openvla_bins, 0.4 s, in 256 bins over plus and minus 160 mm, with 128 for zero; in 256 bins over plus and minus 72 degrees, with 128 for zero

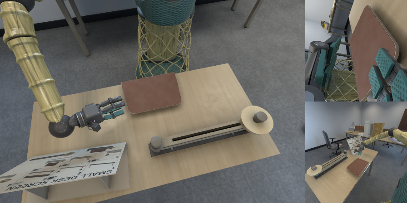R -148 21 709, 84 -32 45, -20 57 79, 55. Base. Camera 1507, -1 -46 -89

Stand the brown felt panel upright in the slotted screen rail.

93 130 146 133 139 133 125 128 128 128
